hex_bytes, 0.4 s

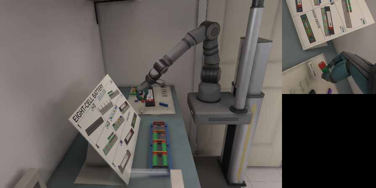R -22 447 936, -6 97 24, -98 -1 -21, 6, tips 13 26 105, 13 52 105, 6 37 55. Base. Camera 1389, -2 41 91, 100 6 0

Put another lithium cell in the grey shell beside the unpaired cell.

93977C794742801494FFF800800800800800800800800800800800800
